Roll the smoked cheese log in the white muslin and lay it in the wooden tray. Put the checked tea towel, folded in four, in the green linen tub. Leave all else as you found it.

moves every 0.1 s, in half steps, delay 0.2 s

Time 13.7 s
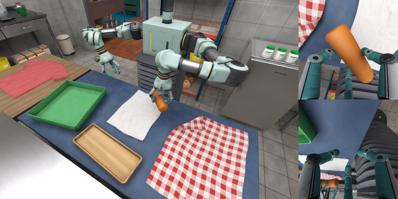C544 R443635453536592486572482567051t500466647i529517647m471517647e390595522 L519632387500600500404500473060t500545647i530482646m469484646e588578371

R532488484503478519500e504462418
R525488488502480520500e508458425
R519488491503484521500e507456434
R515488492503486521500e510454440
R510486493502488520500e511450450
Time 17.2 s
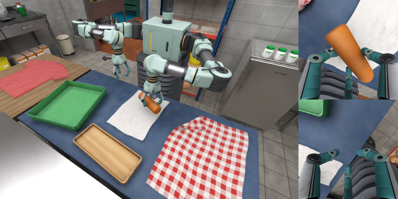C544 R456632446500600500550500586051t500466647i529517647m471517647e396572481 L503639388500600500422500437060t500545647i529482646m469484646e569586370

R518510499 L447528508499462501500
R518510499 L459536505500468503500
R518510499 L467540503500476503500e468546510
R517508498 L480538502500484500500
R516506499 L489528502500492500500
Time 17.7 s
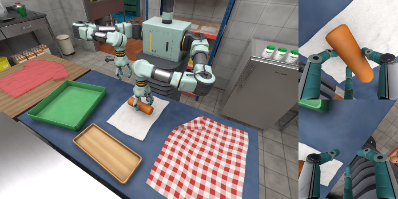C544 R459635446500600500550500587051t500466647i529517647m471517647e397574478 L491646389500600500443500418060t500545647i529482646m469484646e559592372

R513504499 L497518503499496501500
R511504501 L500512503
R508504500
R508502500 L503500500500500500500t501486498i491509497m505506498
R506502500 L503498500t500495499i497504499m501503499
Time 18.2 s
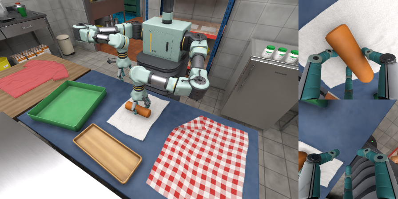C544 R462637445500600500550500587051t500466647i529517647m471517647e399576474 L488653390500600500449500414060t500545647i529482646m469484646e557598373

R506500500 Lt500501500i501500500m499500500
Lt500502500i502500500m498499500
Lt500503500i503499500m497498500
L500498500t500503500i504499500m496498500
Lt500512500i517491500m485491500
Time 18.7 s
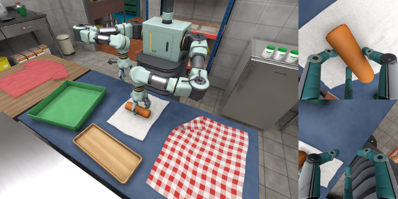C544 R463638445500600500550500587051t500466647i529517647m471517647e399576473 L488653389500600500449500414065t500548647i531481647m467483646e557598373

Li518491500m485491500
Lt500506500m489492500
Lt500498500i506497500
hold
hold
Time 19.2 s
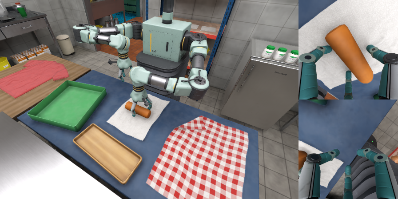C544 R463638445500600500550500587051t500466647i529517647m471517647e399576473 L488653389500600500449500414097t500559647i548472647m452473647e556598373

R503498503
R504500502 Li499501500
R506500500 L501492499
R513502496 L503466500
R520504492 L504440502t500496500i497502500m504502500
R529508487 L518432508t500489500i490506500m511506500
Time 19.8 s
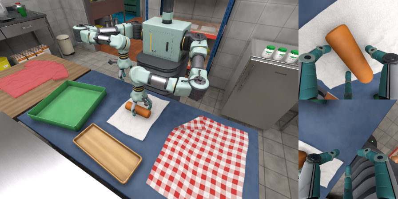C544 R463638445500600500550500586051t500466647i529517647m471517647e399576472 L488652389500600500449500414095t500556647i549472647m452472647e556597373

R533510483 L535444517i490506500
R542510478 L561468528t500490500i490506500m510506500
R548512475 L579488536t500488500i489506500m510506500
R551512473 L593504542t500498500i498501500m501501500
R554514473 L596510545t500495499i493504499m507504499
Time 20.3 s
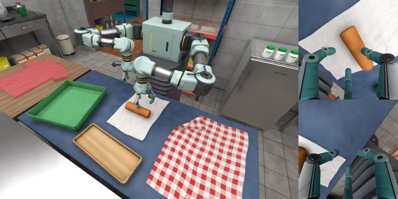C544 R470640441500600500550500587051t500466647i529517647m471517647e403578465 L495642392500600500449500414070t500543647i538479647m463479647e560591372

R554512473 L597510547t500496500i496502500m503502500
R552514474500500500500 L594510547t500495499i495503499m504502499
R546516474 L589512544t500491498i489506497m510506497
R542522478 L580518540t500498500i497501500m502501500
R532532484 L561530531t500494499i493504498m507504499
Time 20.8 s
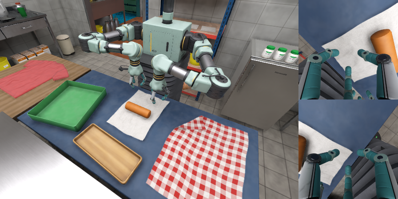C544 R482644434500600500550500587051t500466647i529517647m471517647e415582450 L518644403499600500449499414050t500534646i528484646m471484645e580595371

R520542490 L539540522t500503501i505498501m496498502
R510548496 L518546511i504498501
R503546500 L505544506
R500534503 L500534503
R498520504 L499522501
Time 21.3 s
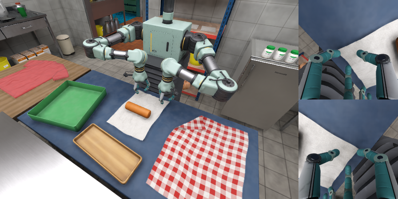C544 R487654431500600500550500587051t500466647i529517647m471517647e419589446 L527653407500600500449500414050t500534646i528484646m471484647e587601373

R500510503 L499512501
R500508503 L500508503
L500504503
hold
hold
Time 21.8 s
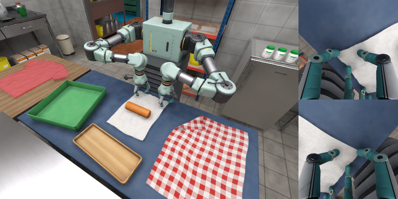C544 R487657431500600500550500587051t500466647i529517647m471517646e419591446 L527657407500600500449500414051t500534646i529484646m471483647e588603373

R499504501 L499502501i501499500m500499500
R499508501i500501500 L500504503
Rm499500500 L500506503
hold
Lm499499501
Rm499500501 Li501499501
Rt500499500
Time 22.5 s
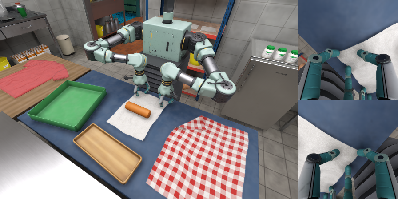C544 R487657431500600500550500587051t500467646i529517646m471517646e419592447 L527657407500600500449500414051t500534646i529484646m471484646e588604373

Rt500503500i497499501m502499501 L500504500t500496500i498501501m503501501
R500506500t500504501i497498501m503498501 L499504499i497501500m504502500
R499506499t500504500i496498500 L496504498t500496500i496502500
R499506496t500505500i496498500m504498500 L494504497t500495500i496502500m504502500
R497508494t500506500i496498500m504497500 L494504497
R497506494m504497500 L494504497t500496500i497502500m504502500
R497506494t500505500i497498500 L494504497t500496500i497502500
R496506496t500505500i497498500m504498500 L496504496t500496500m504502500
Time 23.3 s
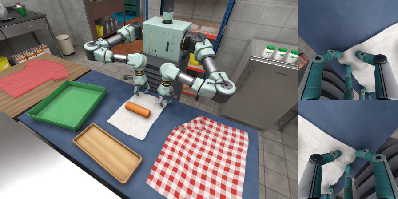C544 R487657430500600500550500587040t500474647i524514646m474515646e419592446 L526657406500600500449500414041t500527646i524486646m474485646e587604373

R496506496t500505500m504498500 L496504496t500496501i497502501
R496506496t500504500i497498501 L496504496t500496501m503502501
R499506496t500504500m499500500 L494504497t500496500i497502500m504502500
R499506496t500504500i497498500 L494504497t500495500i496502500m504503500
R497506494t500504500i497498500 L494504497t500495500i496502500m505503500
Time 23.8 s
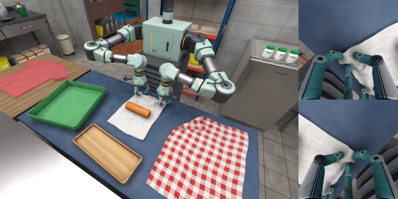C544 R487657428500600499550500587030t500481646i519512646m476514646e419591446 L525657405499600500449500414031t500520647i520488646m476486647e586603373

R497506494t500504501i497498501 L496504496t500496500i497502500
R497504494t500504501m499501501 L496504496t500496500i497502500m504502500
R499504496t500504501i497498501 L496504496t500496500i497502500m504502500
R499506496t500504500i497497500 L494502497t500496500m504502500
R499506496t500505500i496497500 L496502498t500496500i497502500m504502500
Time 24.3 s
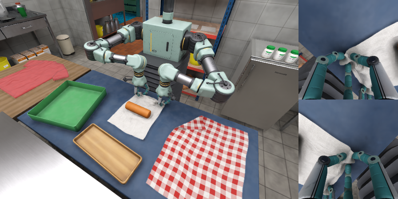C544 R486657427500600500550500587023t500487646i515509646m475514646e420591446 L523657404499600500449500414020t500514646i516490646m481489646e586603373

R499506496t500505500i496497500 L496502498t500496500m504502500
Rt500504500 Lt500496500i497502500m503502500
Rt500504500i497498500 Lt500496500i497502500m503502500
R499506501t500505500i500499500 Lt500496500i497502500m503502500
R499504501t500503498i497497498m503498499 L500500500t500496500i496503500m504502500
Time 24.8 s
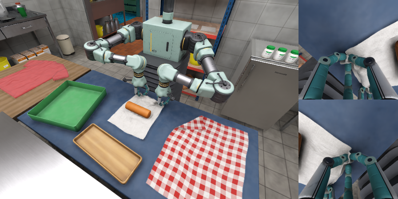C544 R486657425500600500550500587016t500494647i510507647m474515646e420591446 L522657404499600500449500414009t500507646i512493646m486491646e585603373

R497492497t500508495i490493494m511493496 L499488496t500501500m504502500
R495478494t500512492i484488490m517490493 L496474493t500501500i495504500m504502500
R493462490t500513492i483488489m515491493 L492462488i495504499m504502500
R492456488m509495496 L491456490i494504499m504503500
R492454488t500513493 L491456490i493505498m505503499
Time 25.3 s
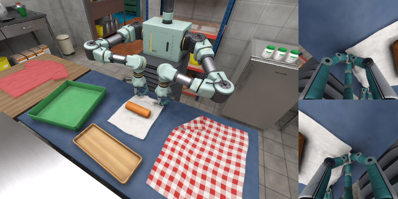C544 R485656424500600500550500587008t500496646i509508646m483510643e420590446 L522656402500600500449500414004t500507647i509494648m489494647e585602372

R491458490 L493458490i493505498m506503499
R493470493 L496470493i497502498m507503499
L497484497m507503499
Lt500492496i489506494m509504495
Lt500487494i483510490m515508490
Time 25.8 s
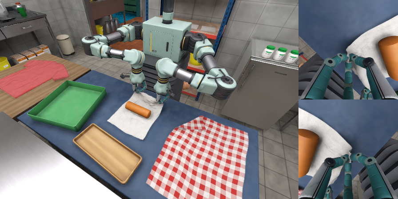C544 R484647421500600500550500587003t500497646i509508646m488506641e419583447 L520647400500600500449500414003t500509648i508495649m491495649e584595371

Lt500483491i478513486m520511485
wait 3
R498498504
hold
hold
Ri483487489
hold
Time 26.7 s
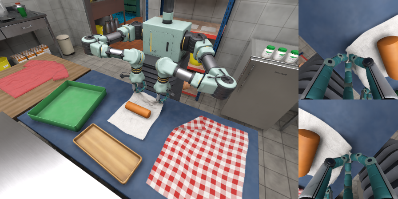C544 R483647421500600500550500587003t500497646i509508646m488506641e419583447 L520647400500600500449500414001t500508648i507495648m491495648e583595371

hold
R487478480500498500500 L489478483500498500500
R474458456 L478458461e492478497
R463448436500496500500 L467448443500496500500
R462454432 L465452438
R459464429 L462464432
R459474426 L461474427
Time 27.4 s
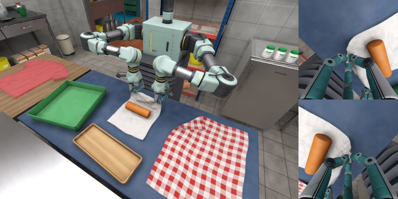C544 R478640412500600500548500587003t500497646i509508646m488506641e418576447 L515640391500600501451501413001t500508648i507495648m491495648e581590371

R458488427 L458490427
R459502429 L459500429
R462514435 L461514433
R464526440 L466524439
R472536452 L472536452
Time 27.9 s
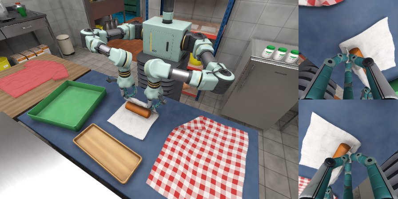C544 R470638396500600501548499588003t500497646i509508646m488506641e420573446 L507637376500600501451501413001t500508648i507495648m491495648e577586370

R479542465 L480542467
R488538481 L488540481
R495532491 L495532491
R499524499 L499524499
R500520503i483487490 L501520501i479513486m519511486
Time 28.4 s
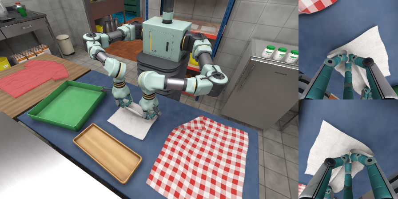C544 R465647387500600500548500588003t500497646i509508646m488506641e423579443 L501647366500600501451501413001t500508648i507495648m491495648e572591370

R499512501t500506495i489491493m502499500 L499512499t500491494i486509490m513508490
R497504497t500493499i500497498m498502503 L497504497t500503498i500501496m501501496
R495500494t500485500i507502500m495504505 L496500496t500511499i509495498m493496498
R495494494t500485501i509504501m494504505 L496494496t500512500i511494499m491494499
R494474497t500489501i508504501m495504504 L497472494i511494501m491494501
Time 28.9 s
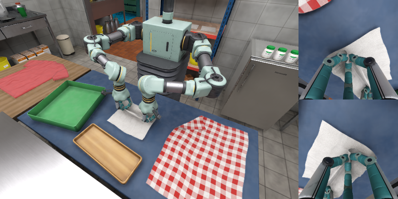C544 R464650386500600500548500588009t500490646i510506645m487507644e423581443 L501650365500600500451500413005t500512646i508495646m490495646e571593371

R490450498m495504502 L499452499499498501500t500503500i505497501
R477438502t500494500i506503500m494504500 L498444513499490501500t500508500i508495500m491495500
R462442505 L496454534500484500500t500516500i514492500m486492500
R443452509t500496500m497501499 L490470558500476500500t500516500i514492500m486492500
R430460510m499500500 L487484574500470500500
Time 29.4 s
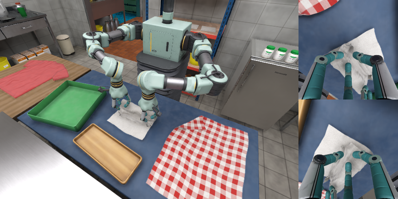C544 R460641385500600500548500588033t500476647i521512646m479513647e422575444 L500642366499600500455500411038t500527647i523486646m477486646e571588370

R422464512 L485494584500466500500
R420466513 L485494587500464500500
R423466514 L486494586500464500500
R423466514 L486494586501462499500e460530507
R423466514 L486494586501462499500
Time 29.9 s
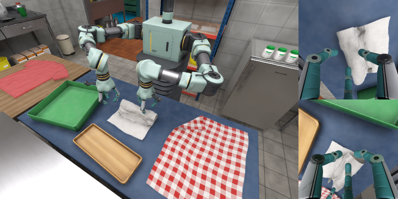C544 R445634387500600500548500588035t500474647i522513647m478513647e416570450 L497640382499600500477499403059t500538647i533481647m467481646e567590371

R426466511 L488494582501466499500
R451476509 L492496556500478500500
R477486505
R497496503 L501498507500496500500
hold
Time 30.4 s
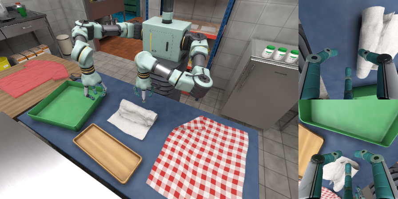C544 R430627389500600500548500588035t500474647i522513647m478513647e411566457 L494639398500600500501500400060t500538646i533481647m467481646e558595372

hold
hold
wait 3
R504498502
hold
hold
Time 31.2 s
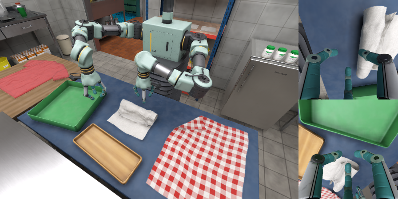C544 R430628389500600500548500588035t500474647i522513647m478513647e411566457 L495639398500600500502500400060t500538646i533481647m467481646e558595372

hold
L496518493
L488534481
L482538465
L474522454
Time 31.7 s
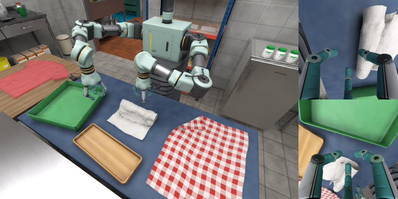C544 R430628389500600500548500588035t500474647i522513647m478513647e411566457 L494642397500600500502500400060t500538646i533481647m467481646e558597373

L470508443
L466502439
L466502436t500502501
L465502435
L466500436t500502501
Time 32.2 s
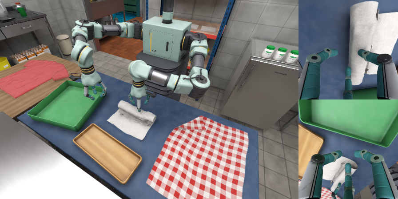C544 R430628389500600500548500588035t500474647i522513647m478513647e411566457 L487645384500600500502500400059t500537646i533481647m467481646e555596373

L466498436
L466502436t500499500
L465502435
L465504435m499502502
L466502436
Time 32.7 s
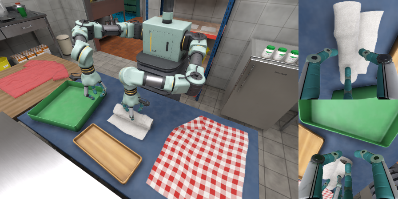C544 R430628389500600500548500588035t500474647i522513647m478513647e411566457 L478645370499600501502501400060t500538647i533481647m467481646e549592374

L465498438
L466502436m501500500
L467500441
L473492449m500499499
L491476481i502500501
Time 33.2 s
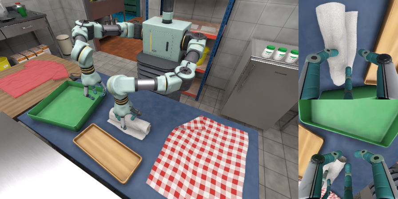C544 R430628389500600500548500588035t500474647i522513647m478513647e411566457 L471645356501600501502501400058t500538647i531481646m467482647e539589377

L513460520
L537466564e555500474
L553480590e571516471
L560498605e572532475
L558504599
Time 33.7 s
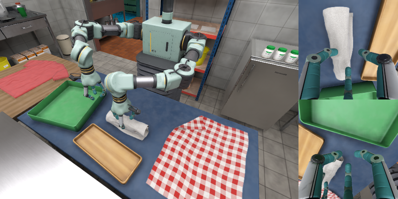C544 R430628389500600500548500588035t500474647i522513647m478513647e411566457 L472640358500600499502499400060t500538647i533481647m467481646e538586378

R501498501 L541518571
L520530536
L496530493
L479518462
L468506445
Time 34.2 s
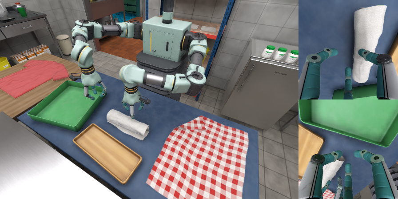C544 R430627389500600500548500588035t500474647i522513647m478513647e411566457 L480644373500600499502499400060t500538647i533481647m467481646e551593374

L466500439t500502500
L465504438
L466504436
L467500438t500502501
L470492443t500505500i503498500m497498500
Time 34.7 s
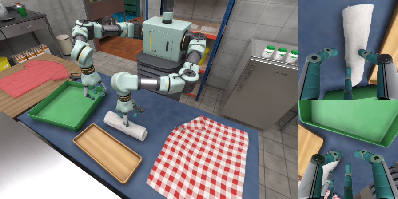C544 R430627389500600500548500588035t500474647i522513647m478513647e411566457 L473645361500600500502500400060t500538646i533481647m467481646e544591376

L482480462499504501500t500512500i510494500m487495501
L492466485497508500500t500519500i517490500m477489500
L501466504496520501500t500519500i517490500m476487499
L504478516494530503500m488493499
L506494519493538504500m497498500
